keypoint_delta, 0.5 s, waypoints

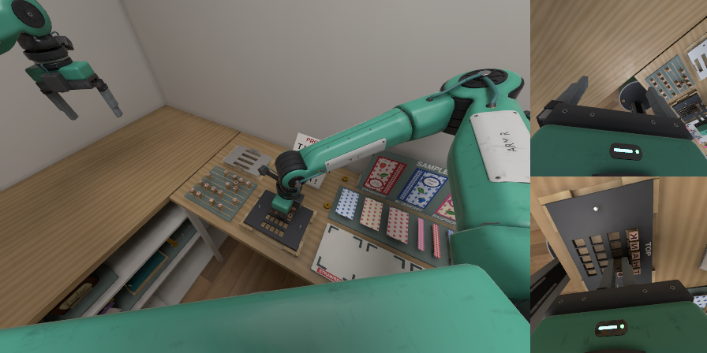R 65 521 290, 0 100 0, 49 0 87, 13. L -478 262 458, 0 100 0, 99 0 12, 110. Camera 561, 0 76 65, 100 0 0

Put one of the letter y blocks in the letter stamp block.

R500503500495501491505501509 L500500501
